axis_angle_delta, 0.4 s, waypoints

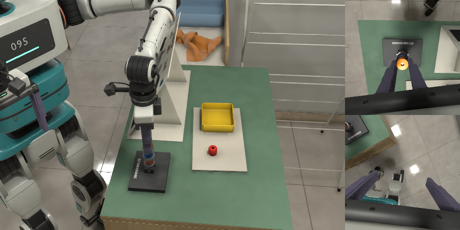R 337 -158 278, 0 0 -100, 0 -100 0, 128. L 469 129 128, 0 0 -100, -70 71 0, 29. Base. Camera 1024 -371 892, -50 55 -66, 75 66 -2

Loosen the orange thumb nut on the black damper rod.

right position: 0.1 0.0 -0.1
left position: 0.1 0.0 0.0; rotation: 0.00 0.00 1.00 51.9; gripper: 2.3
base: 0.0 0.0 0.0
